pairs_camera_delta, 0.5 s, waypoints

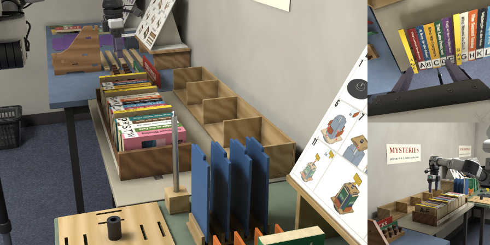R -234 -252 1727, 6 92 39, 26 36 -90, 80. Base. Camera 630, -2 -93 -37

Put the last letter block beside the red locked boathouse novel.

position x=+0 y=-23 z=-70 rotation rx=+0.0 ry=+0.6 rz=-1.5 | base forward=+0 left=+0 turn_left=+0.0
